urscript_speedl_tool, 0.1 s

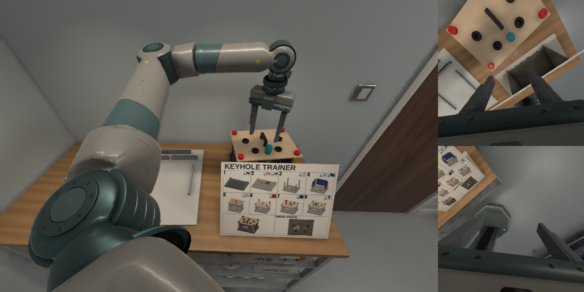R 461 213 21, 0 100 0, 68 0 -74, 128. L 164 379 498, 0 100 0, 87 0 -50, 80. Base. Head 47 41. Camera 715, 0 66 75, 100 0 0

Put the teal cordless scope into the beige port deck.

speedl(in_tool([0.000, 0.000, 0.000, 0.00, 0.00, 0.00]), a=5) # right
rq_move(0) # right
speedl(in_tool([0.000, 0.000, 0.000, 0.00, 0.00, 0.00]), a=5) # left
rq_move(95) # left
set_base([0.000, 0.000, 0.00])
set_head([0.00, 0.00])
